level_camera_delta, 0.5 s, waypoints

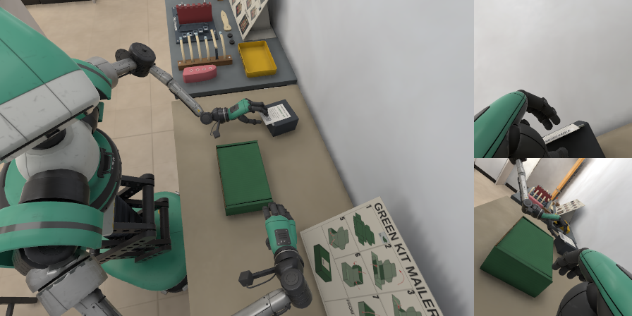R 106 708 184, -2 94 34, -8 -34 94, 88, tips 15 -5 124, 21 98 125, 4 98 125, -13 99 121, -28 98 106. L 116 765 641, 88 47 1, -46 87 -19, 33, tips 15 -23 124, 23 -71 125, 6 -71 126, -10 -40 66, -22 -39 60. Base. Camera 1645, 2 86 51, 100 -2 0

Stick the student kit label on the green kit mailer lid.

R500500500t500500500m500500500r500500500l500501500 L508502504500500500499t500499500i500501500m500502500r500500500l500500500 B500500500
